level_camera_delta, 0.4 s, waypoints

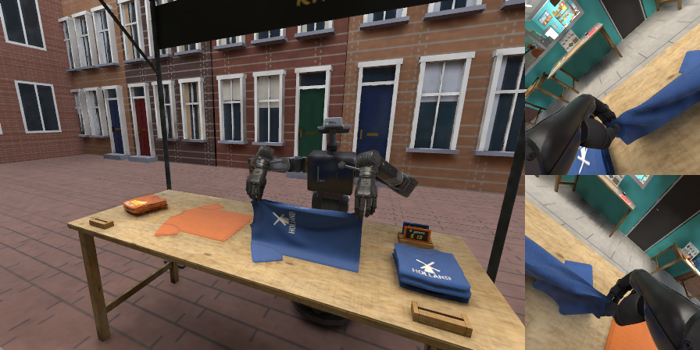R -14 350 1052, 0 100 1, -42 1 -91, 0, tips 17 44 122, 20 60 125, 5 59 125, -13 53 122, -28 55 109. L 373 350 869, 0 100 0, 43 0 90, 0, tips 19 -47 121, 21 -61 126, 5 -56 124, -13 -53 122, -27 -55 109. Base. Camera 545, 0 22 98, 100 0 0

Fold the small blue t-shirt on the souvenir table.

R507519517500501500499t504534479i500475489m500488494r500500500l500500500 L509518516500500500500t502468479i499526488m500510495r500500500l500500500 B500500500
